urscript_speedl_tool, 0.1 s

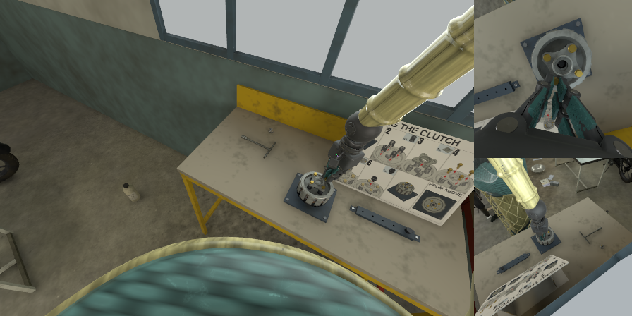R 338 597 412, -1 100 0, -39 -1 92, 9. Base. Camera 729, 0 77 63, 100 0 0

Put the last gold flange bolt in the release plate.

speedl(in_tool([-0.001, -0.010, 0.000, 0.02, 0.03, 0.38]), a=5)
rq_move(209)
set_base([0.000, 0.000, 0.00])
